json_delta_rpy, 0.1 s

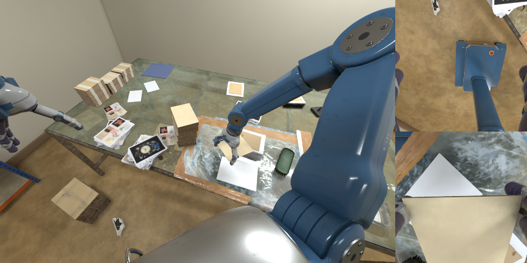R 422 -310 164, 0 11 -99, 100 4 1, 98, tips 0 -60 146, 12 55 146, -12 55 146. L 547 225 446, 0 0 -100, 0 -100 0, 126, tips 0 75 145, 12 -74 147, -12 -74 147. Camera 149 -33 768, 57 -28 -78, -43 -90 1

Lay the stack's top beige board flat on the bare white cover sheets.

{"right": {"position": {"x": -2.7, "y": -2.3, "z": -9.4}, "rotation": {"roll": 0.2, "pitch": 0.1, "yaw": -4.1}, "grip": 0.66}}
